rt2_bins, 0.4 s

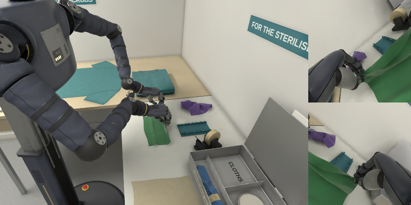R 492 117 981, 37 14 -92, 86 34 39, 0, tips 14 39 125, 21 50 125, 4 49 126, -12 47 122, -27 48 109. L 454 311 937, 39 3 -92, -92 -8 -39, 1, tips 16 -41 123, 21 -56 124, 4 -57 125, -13 -52 122, -28 -54 109. Base. Camera 496 -663 1611, -6 83 -56, 100 6 -1

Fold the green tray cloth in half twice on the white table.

0 123 126 115 135 112 128 255 128 128 128 128 128 128 128 128 128 128 128 128 128 128 128 127 127 119 130 112 128 255 128 128 128 128 128 128 128 128 128 128 128 128 128 128 128 128 128 128
